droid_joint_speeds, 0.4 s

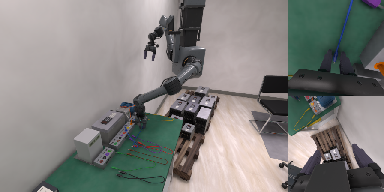R joints 0 141 47 138 -53 49 145, 312 -185 483, 18 5 -98, 61 -79 7, 94. L joints 81 46 -115 86 -56 8 12, 467 285 15, -10 -18 -98, 88 -48 0, 25. Torso joints 508. Base. Camera 605 1297 817, -14 -88 -45, -99 17 -2

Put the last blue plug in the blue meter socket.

[0.00, 0.00, 0.00, 0.00, 0.00, 0.00, 0.00, 0.00, 0.00, 0.00, 0.00, 0.00, 0.00, 0.00, 0.00, 1.00, 0.000, 0.000, 0.000, 0.000]
